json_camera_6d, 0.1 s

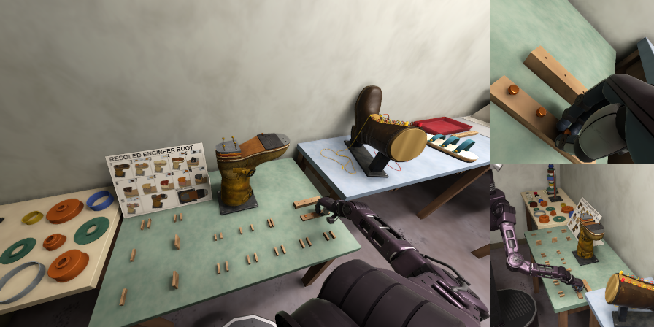R 341 224 749, -1 71 70, -26 -68 69, 3, tips 13 30 104, 20 44 105, 5 47 105, -8 33 51, -17 33 47. Base. Camera 682, 0 -76 -65
{"arm": {"position": [0.341, 0.224, 0.749], "rotation": [-0.966, 0.171, -0.193, -0.257, -0.681, 0.686], "gripper": 0.003, "thumb": [0.013, 0.030, 0.104], "index": [0.020, 0.044, 0.105], "middle": [0.005, 0.047, 0.105], "ring": [-0.008, 0.033, 0.051], "little": [-0.017, 0.033, 0.047]}, "base": [0.000, 0.000, 0.000]}

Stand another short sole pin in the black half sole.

{"arm": {"position": [0.341, 0.223, 0.749], "rotation": [-0.966, 0.171, -0.193, -0.258, -0.681, 0.686], "gripper": 0.000, "thumb": [0.014, 0.038, 0.101], "index": [0.020, 0.042, 0.104], "middle": [0.005, 0.044, 0.104], "ring": [-0.008, 0.033, 0.049], "little": [-0.017, 0.033, 0.045]}, "base": [0.000, 0.000, 0.000]}
